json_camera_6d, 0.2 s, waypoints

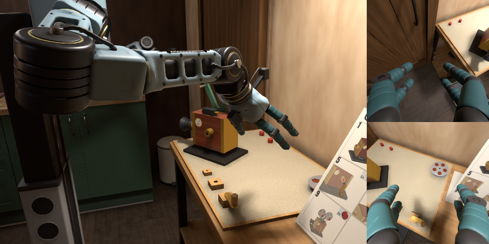R 192 22 707, 55 58 59, 60 21 -77, 110, tips 19 -63 131, 19 63 132, -19 63 131, -19 -63 131. L -25 -192 1405, 66 74 8, -23 30 -93, 58, tips 19 37 131, 19 -37 131, -19 -37 131, -19 37 131. Base. Camera 456, -5 -95 -31
{"right": {"position": [0.192, 0.022, 0.707], "rotation": [0.576, -0.783, 0.233, 0.601, 0.213, -0.770], "gripper": 0.110, "thumb": [0.019, -0.063, 0.131], "index": [0.019, 0.063, 0.132], "middle": [-0.019, 0.063, 0.131], "ring": [-0.019, -0.063, 0.131]}, "left": {"position": [-0.025, -0.192, 1.405], "rotation": [0.713, -0.597, -0.368, -0.225, 0.302, -0.926], "gripper": 0.058, "thumb": [0.019, 0.037, 0.131], "index": [0.019, -0.037, 0.131], "middle": [-0.019, -0.037, 0.131], "ring": [-0.019, 0.037, 0.131]}, "base": [0.000, 0.000, 0.000]}

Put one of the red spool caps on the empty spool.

{"right": {"position": [0.192, 0.022, 0.706], "rotation": [0.576, -0.784, 0.231, 0.601, 0.215, -0.770], "gripper": 0.111, "thumb": [0.019, -0.063, 0.131], "index": [0.019, 0.063, 0.132], "middle": [-0.019, 0.064, 0.131], "ring": [-0.019, -0.064, 0.131]}, "left": {"position": [-0.025, -0.192, 1.404], "rotation": [0.714, -0.596, -0.368, -0.225, 0.303, -0.926], "gripper": 0.058, "thumb": [0.019, 0.037, 0.131], "index": [0.019, -0.037, 0.131], "middle": [-0.019, -0.038, 0.131], "ring": [-0.019, 0.037, 0.131]}, "base": [0.000, 0.001, -0.079]}
